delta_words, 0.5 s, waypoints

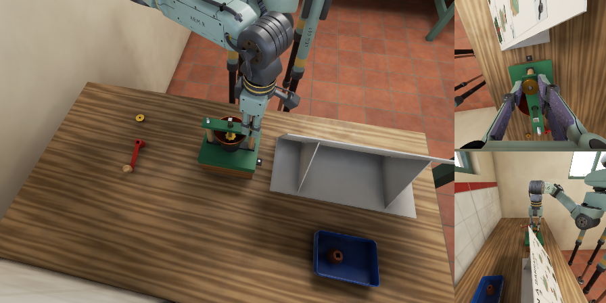R 54 518 346, 0 100 1, -38 1 -93, 28. Base. Camera 725, -2 89 46, 100 2 0

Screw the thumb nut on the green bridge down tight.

R up 1 tipaway 0 open 15 B500500500
